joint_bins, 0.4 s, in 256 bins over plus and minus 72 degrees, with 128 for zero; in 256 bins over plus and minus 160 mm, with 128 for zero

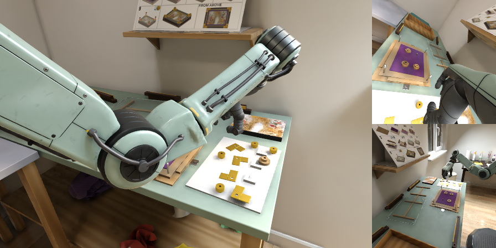R joints 26 33 82 40 -109 -75, 636 -137 100, 1 0 -100, 44 90 1, 25, tips 22 26 129, 22 87 131, 8 53 89, -13 49 79. Torso joints 628. Base. Camera 104 -343 411, 76 47 -46, 51 -86 -3

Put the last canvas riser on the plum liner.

138 146 102 128 127 115 56 128 128 128 128 128 128 128 128 128 128 128 128 128 128 128 128
